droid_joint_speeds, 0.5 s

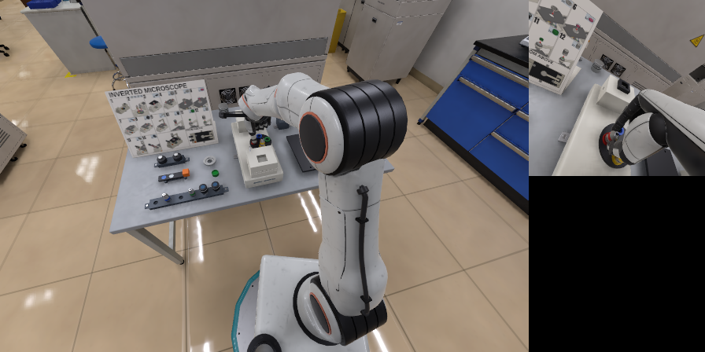R joints -26 23 99 -39 30 38, 681 267 832, 0 -1 -100, 100 8 0, 7, tips 19 46 177, 23 86 179, 10 64 99, -14 59 89, -31 58 80. Torso joints 377. Base. Camera 15 164 1434, 59 5 -80, 9 -100 0

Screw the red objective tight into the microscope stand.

[0.00, 0.00, 0.00, 0.00, 0.00, 0.00, 0.92, -0.024, -0.015, 0.001, 0.017, 0.014, 0.001, 0.000, 0.000, 0.000, 0.000, 0.000, 0.000, 0.000, 0.000, 0.000, 0.000, 0.000, 0.000, 0.000]
